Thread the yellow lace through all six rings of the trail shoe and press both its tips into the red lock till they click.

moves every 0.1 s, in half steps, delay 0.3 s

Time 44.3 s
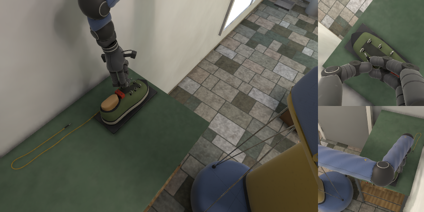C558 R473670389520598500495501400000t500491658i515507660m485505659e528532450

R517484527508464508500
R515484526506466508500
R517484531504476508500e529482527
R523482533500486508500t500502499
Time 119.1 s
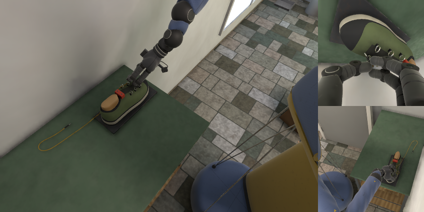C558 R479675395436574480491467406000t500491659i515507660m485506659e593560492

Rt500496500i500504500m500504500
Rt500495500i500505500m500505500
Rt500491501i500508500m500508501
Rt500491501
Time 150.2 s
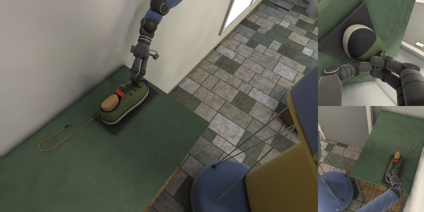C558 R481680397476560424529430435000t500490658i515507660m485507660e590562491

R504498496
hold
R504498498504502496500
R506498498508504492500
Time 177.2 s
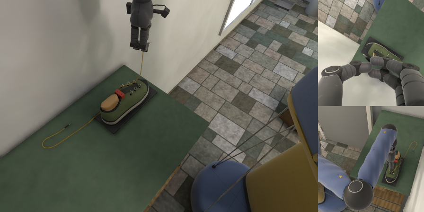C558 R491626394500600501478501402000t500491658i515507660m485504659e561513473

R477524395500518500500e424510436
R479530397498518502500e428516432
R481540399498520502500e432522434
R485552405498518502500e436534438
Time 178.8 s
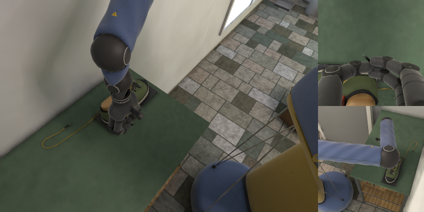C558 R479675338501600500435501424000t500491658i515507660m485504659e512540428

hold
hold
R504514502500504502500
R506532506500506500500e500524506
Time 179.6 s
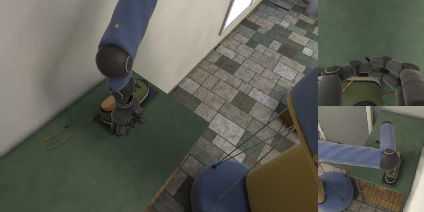C558 R480683340500600500431500427000t500491658i515507660m485504659e512546429

R523532531e519522531
R521522529e519518529
R519520527e517512527
R515518524
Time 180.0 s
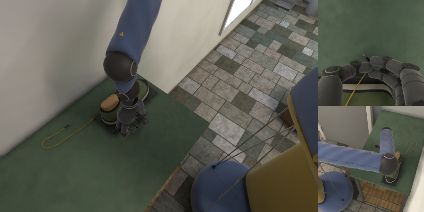C558 R484692345500600500429500430000t500491658i515507660m485504659e514551432

R513514518
R512510514
R510510512
R510508508
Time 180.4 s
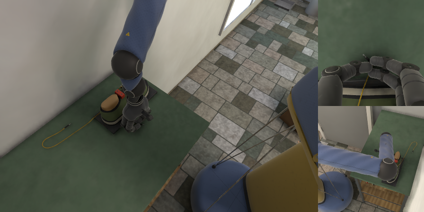C558 R487697351500600500429500430000t500491658i515507660m485504659e517554437

R506504504
hold
R502498498
hold
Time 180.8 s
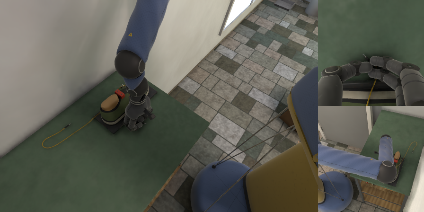C558 R489699354500600500429500430000t500491658i515507660m485504659e519556440

Rt500502499
Rt500499500i500501500m500502500
Rt500495500i500506500m500508500
Rt500491501i500509501m500511501
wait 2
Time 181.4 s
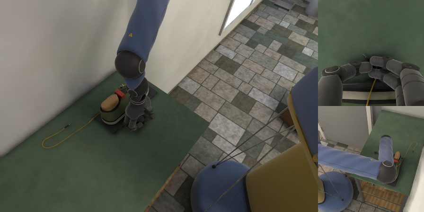C558 R489699354500600500429500430000t500491658i515507660m485505660e519556440

Ri500502500
hold
R502496498
R502490498
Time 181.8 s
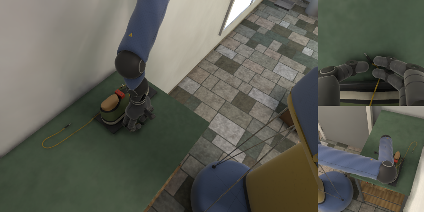C558 R489699354500600500429500430010t500483659i515515661m485515660e519556440

R500482498
R496480496500488500500
R494484494500478500500
R496490496500484500500
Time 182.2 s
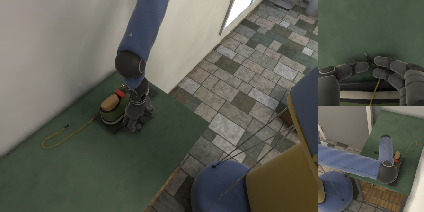C558 R489699354500600500429500430011t500482659i515516660m485516661e519555440

R498494498
hold
R502496498
hold
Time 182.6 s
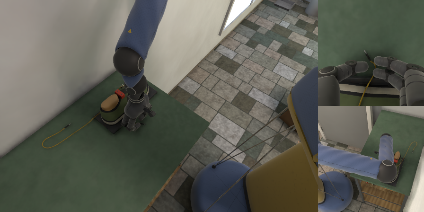C558 R488696354500600500437500423011t500482659i515516660m485516661e519553440

hold
hold
hold
hold
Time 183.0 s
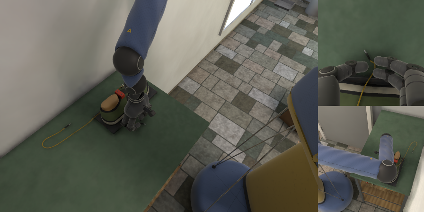C558 R488696354500600500437500423011t500482659i515516660m485516661e519553440

hold
hold
hold
hold
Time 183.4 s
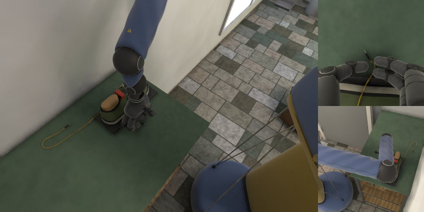C558 R488696354500600500437500423011t500482659i515516660m485516661e519553440

hold
hold
hold
hold
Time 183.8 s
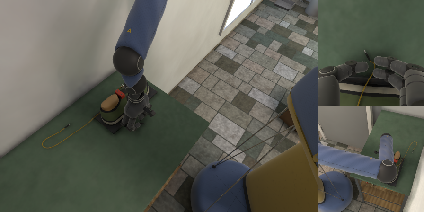C558 R488696354500600500437500423011t500482659i515516660m485516661e519553440

hold
hold
hold
hold
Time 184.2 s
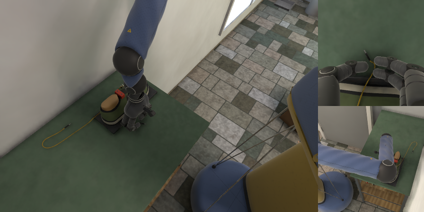C558 R488696354500600500437500423011t500482659i515516660m485516661e519553440

hold
hold
hold
R504502500500512500500e500504498
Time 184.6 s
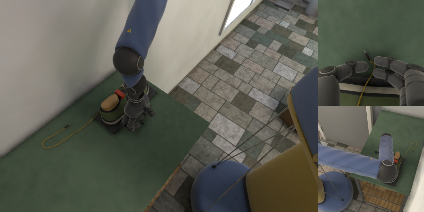C558 R488696354500600500437500423011t500482659i515516660m485516661e519553440

R506506502500526500500
R506508502500526500500
R504508500500520500500
R502510498
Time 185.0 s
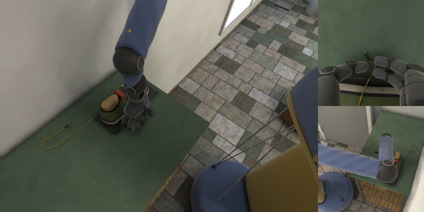C558 R488696354500600500434500425011t500482659i515516660m485516661e519553440

R502512498
R502512498
R502508498
hold
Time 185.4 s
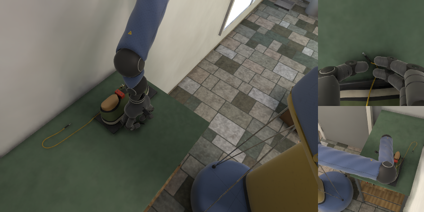C558 R488699354500600500423500436011t500482659i515516660m485516661e520556441

Rt500506500i500495500m500496501
hold
Ri500495500
R504506500t500504500i500495500m500502501
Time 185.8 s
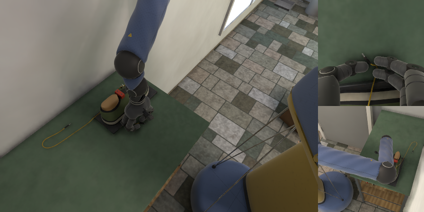C558 R488700354500600500424500435010t500483659i515516660m485515659e520557440

Rt500503500i500495500
Rt500503500i500495500
Rt500503500i500495500
Rt500503501i500496501
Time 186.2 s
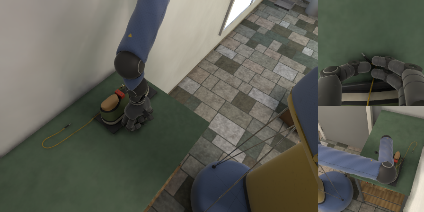C558 R488700354500600500424499435000t500489658i515511660m485512659e520557440

Rt500503501i500500501
Rt500504500
Rt500500499i500498499m500500501
Rt500501498i500496498m500499500
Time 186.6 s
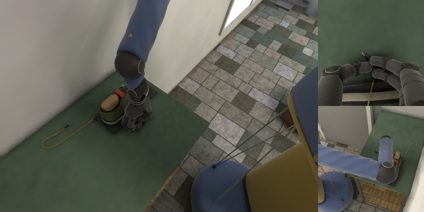C558 R488700354500600500424499435000t500492658i515506660m485513658e520557440

hold
Rt500502499
hold
hold
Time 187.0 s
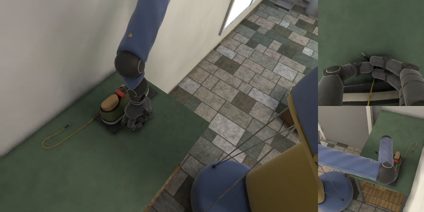C558 R488700354500600499424499435000t500493658i515506660m485513658e520557441

R504496498
R504490498
R504484498
R504478496
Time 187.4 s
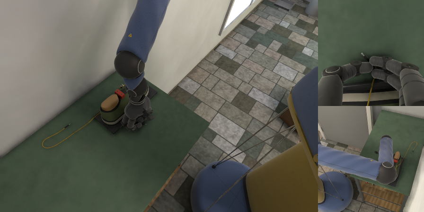C558 R488700354500600499424499435000t500493657i515506659m485513658e520557440

R506474496e500486500
R506476496e500482502
R504484496
hold
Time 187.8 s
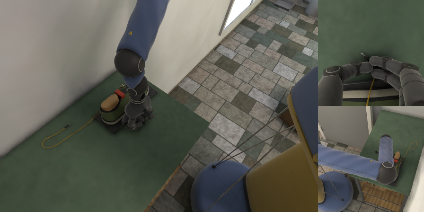C558 R489697354500600500424500435000t500493658i515506660m485513659e520556441

hold
hold
R500482504500492500500
R500462510500484500500
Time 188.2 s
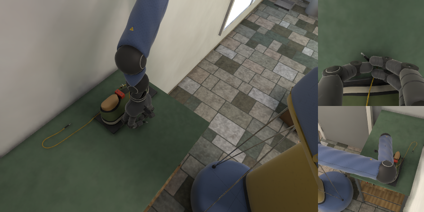C558 R489694354500600500424500435000t500493658i515506660m485513659e520553441

R500450514500478500500
R497446516502472500500
R491444518502464500500e512460514
R489446516500456500500e512454512
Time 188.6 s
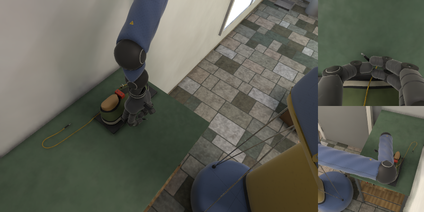C558 R489689355500600499429500429000t500493658i515506660m485513659e521550443

R487448518500452500500
R485448518502450500500
R483454519500450502500
R483462519498450504500
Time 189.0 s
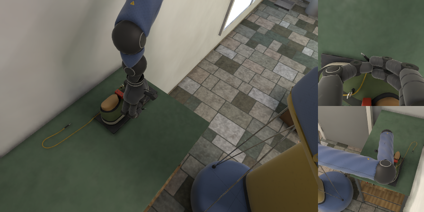C558 R487678359500600499453499412000t500493658i515506660m485513659e524541446

R481466521496450506500e525476525
R479470523494452506500e531478531
R475478525490452508500e539490539
R473488531488454512500
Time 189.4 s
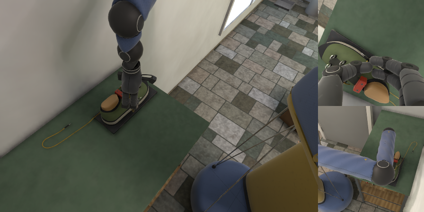C558 R483669364498600498490498401000t500493658i515506660m485513659e528534450

R473492539482456513500
R475498545476460513500
R485500542472474513500
R497502532468488513500
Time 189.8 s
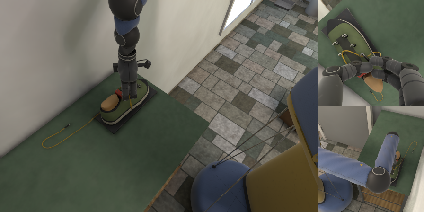C558 R477665370494599488526490404000t500493658i515506660m485513659e536530458

R505504530466494513500e596544571
R509506530466496515500e596540565
R511506526467502519500
R513506522471506521500
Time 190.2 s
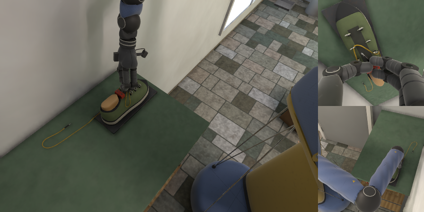C558 R474666378489593466544474414000t500493658i515506660m485512659e553537473

R515506520471508523500
R515506519471510525500
R517508519473512525500
R517508517475510523500
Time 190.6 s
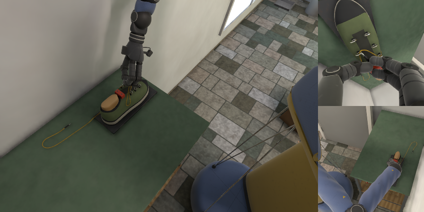C558 R476668384476581447548462421000t500493658i515506660m485512659e573545485

R512504510483506515500
R506500502
hold
R502498496498502500500
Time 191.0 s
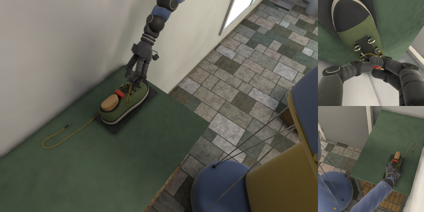C558 R478669388460566436549456425000t500493658i515506660m485512659e590553492

hold
R504496498502502502500
R504500498508508502500
R504506498514516502500
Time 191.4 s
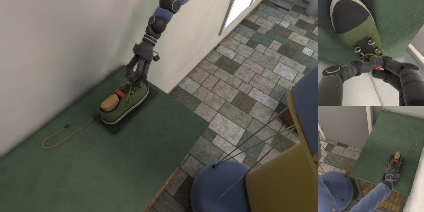C558 R478669388459564435549455425000t500493658i515506660m485512659e593554493

R504506498514514502500
R504506502510510502500
R504506506504506500500
R504506508502504498500
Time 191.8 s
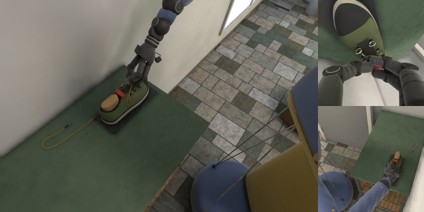C558 R479671388453567443544462419000t500493658i515506660m485512659e594554493

R502504506498510494500
R500502504496518490500
R500500502498514492500
hold
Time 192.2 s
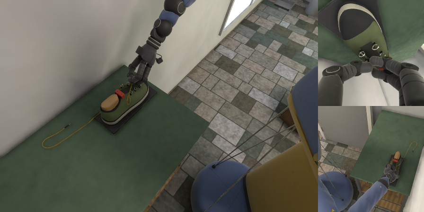C558 R479673390451569447540464416000t500493658i515506660m485512659e594555493

hold
hold
R502500502502510498500e498496500
R502502506502520498500
R502502506500526494500
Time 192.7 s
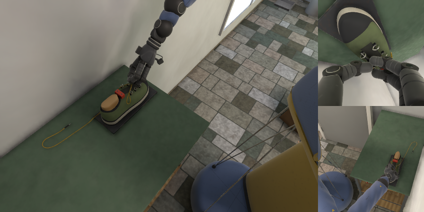C558 R479673391450571450531461414000t500493658i515506660m485512659e594555493

R504502508498530492500
R504502508496532492500
R506502506496530492500
R504498502498518494500
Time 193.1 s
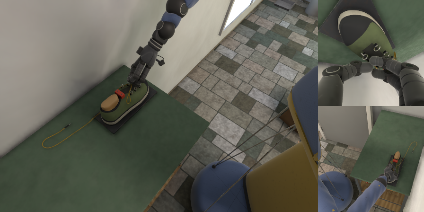C558 R478674392446572457519460410000t500493658i515506660m485512659e594555493

R502496500
hold
hold
hold
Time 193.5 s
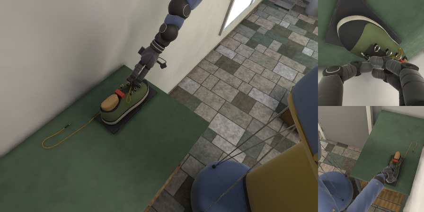C558 R479675394443574466499458409000t500493658i515506660m485512659e593556493

Rt500500499i500498499
Rt500496500i500503499m500501501
Rt500491501i500508500m500503501
Rt500490501i500510500m500504501
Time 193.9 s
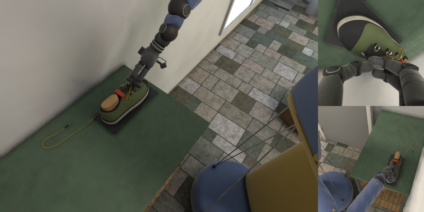C558 R479675394443575466498458409000t500493658i515506660m485512659e593555493

Rm500503501
hold
Rt500499500
hold
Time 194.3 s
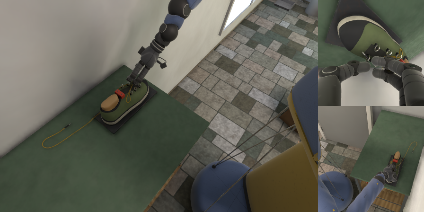C558 R479675394443575466498458409005t500486658i515512660m485515660e593555493

hold
hold
R502492500496494498500t500502500i500499500m500499500
R504488504490488496500t500505498i500497499m500497499
R508492508484482493500t500502499i500499499m500499499
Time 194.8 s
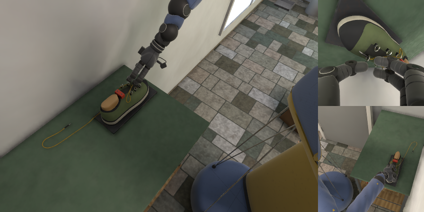C558 R479675394443575466498458409011t500482659i515516660m485516660e593555493

R512500508480478493500t500504498i500496498m500496498
R514504510478476493500t500500501i500499500m500499500
R514506510478474491500t500503499i500497499m500497499e498498500
R510510508478474491500t500498501i500501501m500501501e484502495
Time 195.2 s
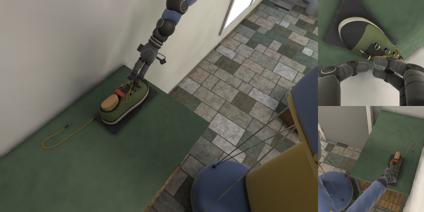C558 R480674395449573454506450414006t500485657i515514659m485514659e596555494

R504510504480476493500t500498501i500501501m500501501e476506493
R504506502488486496500e478504493
Rt500499501
hold
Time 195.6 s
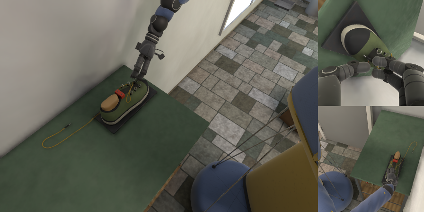C558 R482676397464566435517436425004t500486657i515513659m485513659e596555494

R504500496500500500500
hold
R500502498498500504500
R500506498496500506500
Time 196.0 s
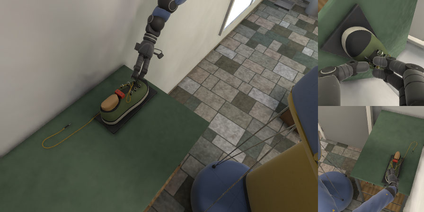C558 R483677397467564431520433428006t500485659i515513660m485513660e594555493

R502506496498500506500
R500506494498500504500
R500504492
R498502494
